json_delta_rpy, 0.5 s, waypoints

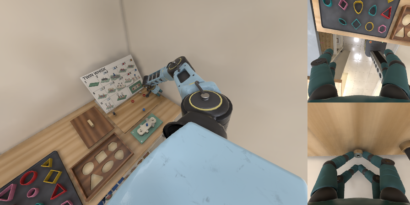R 425 -627 35, -9 -53 -84, 99 -17 0, 16, tips 18 -17 131, 19 15 130, -19 4 131, -19 -7 131. L 328 363 288, 0 0 -100, 0 -100 0, 112, tips 19 66 131, 19 -66 131, -19 -66 131, -19 66 131. Base. Head -56 51. Camera 96 -64 689, 35 -53 -77, -83 -56 0

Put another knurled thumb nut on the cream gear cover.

{"right": {"position": {"x": -12.3, "y": 39.0, "z": 53.3}, "rotation": {"roll": 0.0, "pitch": 0.1, "yaw": -9.5}, "grip": 0.01, "thumb": {"thumb_x": 0.0, "thumb_y": 8.3, "thumb_z": -2.8}, "index": {"index_x": 0.0, "index_y": -12.9, "index_z": -4.7}, "middle": {"middle_x": 0.0, "middle_y": -14.4, "middle_z": -7.5}, "ring": {"ring_x": 0.0, "ring_y": 13.5, "ring_z": -6.5}}, "left": {"position": {"x": -0.2, "y": -0.2, "z": 0.1}, "rotation": {"roll": 0.0, "pitch": -0.1, "yaw": 0.0}}, "base": {"forward": 0.0, "left": -0.1, "turn_left": 0.0}}
